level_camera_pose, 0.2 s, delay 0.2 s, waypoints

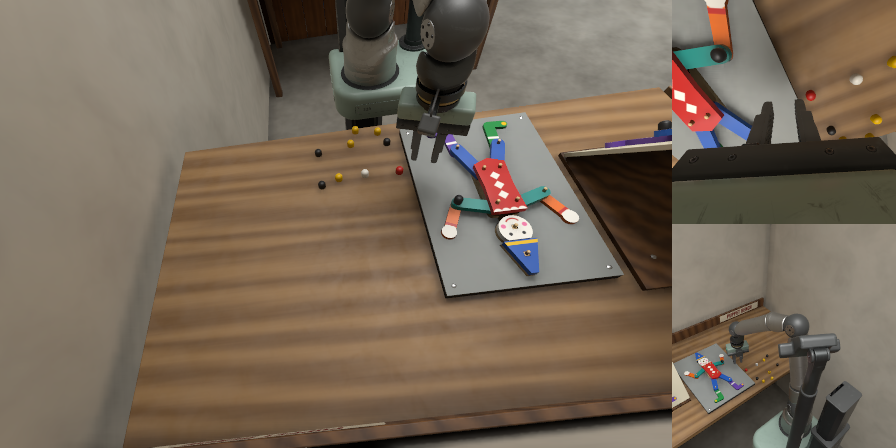R 125 437 398, 0 100 1, -97 0 25, 25. Camera 517, -8 86 51, 100 9 0
R531609350500600501403500525025

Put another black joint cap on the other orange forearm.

R520611372500600500403500525025
